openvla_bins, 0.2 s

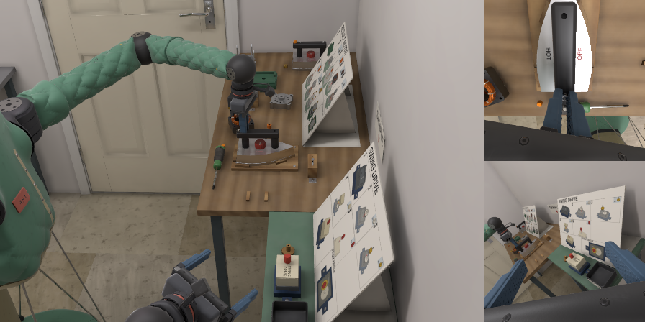R -27 217 1107, 60 -31 74, 74 56 -36, 110. L 8 -106 1859, 4 80 60, -31 58 -75, 8. Base. Camera 1151, -5 -80 -60

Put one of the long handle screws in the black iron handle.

128 128 128 128 128 128 255 128 128 128 128 128 128 53 128 128 128
